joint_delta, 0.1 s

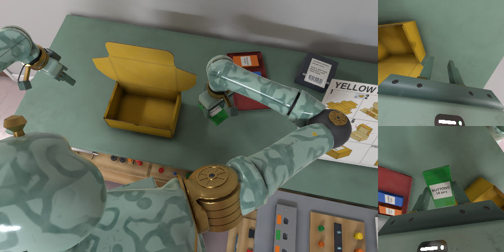R joints 61 81 -60 124 114 -105 54, 374 -373 118, 0 1 -100, -35 94 1, 54. L joints 102 18 -98 67 127 -86 24, 604 65 172, 6 -24 -97, 75 66 -11, 35. Torso joints 303. Base. Camera 15 -166 903, 38 -13 -92, -31 -95 0

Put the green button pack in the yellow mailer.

R559423454517515446708487 L500500500499500500500500 B500500500
